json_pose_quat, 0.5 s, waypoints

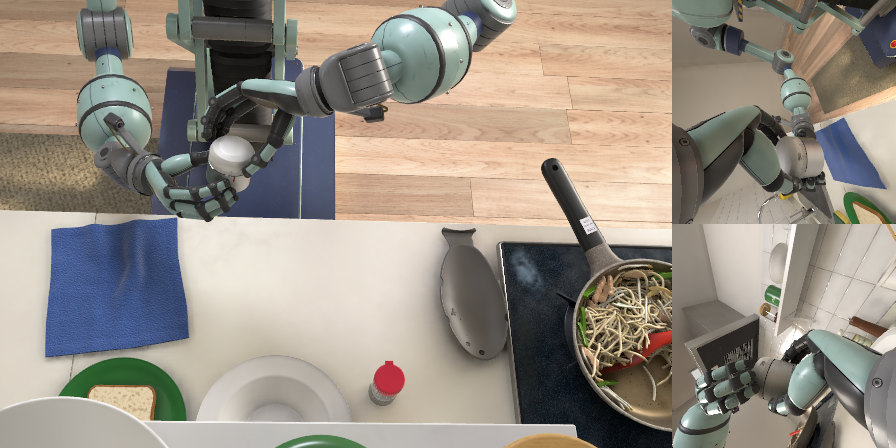R 612 34 229, -13 93 35, 95 1 32, 55, tips 14 13 124, 22 83 125, 5 83 125, -12 77 122. L 600 47 264, 59 -58 -56, 77 62 16, 61, tips 16 -8 124, 22 -85 125, 5 -85 126, -12 -79 122. Camera 1122 124 1112, -44 7 -90, 0 100 7
{"right": {"position": [0.612, 0.034, 0.229], "rotation": [0.515, -0.293, -0.488, -0.641], "gripper": 0.055, "thumb": [0.014, 0.013, 0.124], "index": [0.022, 0.083, 0.125], "middle": [0.005, 0.083, 0.125], "ring": [-0.012, 0.077, 0.122]}, "left": {"position": [0.600, 0.047, 0.264], "rotation": [0.446, 0.414, 0.782, -0.135], "gripper": 0.061, "thumb": [0.016, -0.008, 0.124], "index": [0.022, -0.085, 0.125], "middle": [0.005, -0.085, 0.126], "ring": [-0.012, -0.079, 0.122]}}

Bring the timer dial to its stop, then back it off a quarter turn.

{"right": {"position": [0.612, 0.034, 0.231], "rotation": [0.512, -0.298, -0.488, -0.641], "gripper": 0.041, "thumb": [0.018, 0.048, 0.115], "index": [0.020, 0.061, 0.122], "middle": [0.004, 0.071, 0.122], "ring": [-0.012, 0.076, 0.122]}, "left": {"position": [0.597, 0.046, 0.264], "rotation": [0.467, 0.117, 0.872, -0.089], "gripper": 0.090, "thumb": [0.015, 0.005, 0.124], "index": [0.021, -0.100, 0.125], "middle": [0.005, -0.099, 0.126], "ring": [-0.012, -0.099, 0.122]}}
